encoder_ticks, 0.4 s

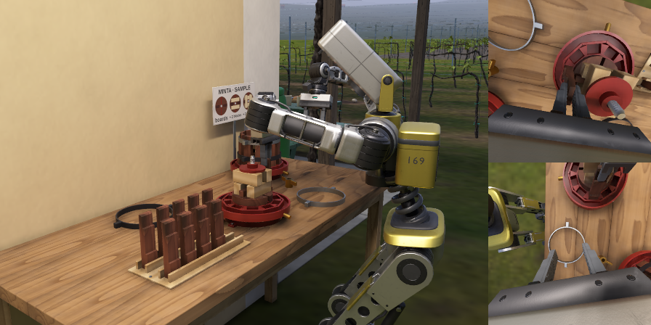R joints 136 68 -104 126 -50 87 150, 300 -195 272, 1 32 -95, 100 0 1, 48. L joints 106 10 -94 87 -74 89 61, 420 -21 177, 0 0 -100, 27 96 0, 11. Torso joints 351. Base. Camera -100 1476 598, 36 -90 -26, -93 -37 -1
3593,2824,869,3483,1476,3041,3759,48,3255,2164,973,3044,1208,3061,2743,11,351,0,0,2048

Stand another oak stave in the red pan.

3593,2824,869,3483,1477,3041,3759,48,3255,2163,973,3042,1208,3062,2742,23,351,0,0,2048
